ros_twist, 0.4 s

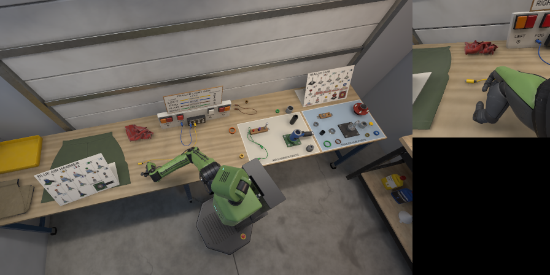R 402 -557 51, 54 -19 -82, -50 -85 -13, 16, tips 17 25 107, 17 69 108, 6 43 74, -10 40 66. Base. Camera 266 119 1600, -23 -40 -89, -87 49 0

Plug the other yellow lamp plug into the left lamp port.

twist: {linear: {x: -0.036, y: -0.156, z: -0.020}, angular: {x: -0.22, y: 0.30, z: 0.26}}
gripper: {position: 0.016}
thumb: {thumb_x: 0.000, thumb_y: 0.000, thumb_z: 0.000}
index: {index_x: 0.000, index_y: 0.000, index_z: 0.000}
middle: {middle_x: 0.000, middle_y: 0.000, middle_z: 0.000}
ring: {ring_x: 0.000, ring_y: 0.000, ring_z: 0.000}
cmd_vel: {linear: {x: 0.000, y: 0.000}, angular: {z: 0.000}}
